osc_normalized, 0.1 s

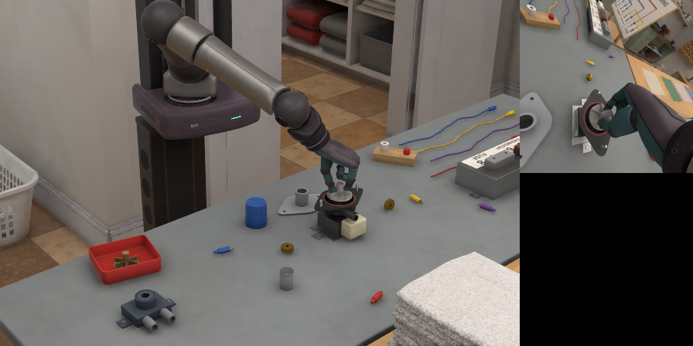R 604 128 104, 0 1 -100, 32 95 1, 4, tips 15 34 124, 16 61 125, 7 45 62, -10 42 56, -22 42 51. Base. Camera 2046 -820 1014, -79 41 -45, 46 89 0

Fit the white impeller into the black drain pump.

[-0.002, -0.004, -0.017, -0.003, 0.002, -0.003, 1.00, 0.000, 0.000, 0.000, 0.000, 0.000, 0.000, 0.000, 0.000, 0.000, 0.000, 0.000, 0.000, 0.000, 0.000, 0.000, 0.000, 0.000, 0.000]
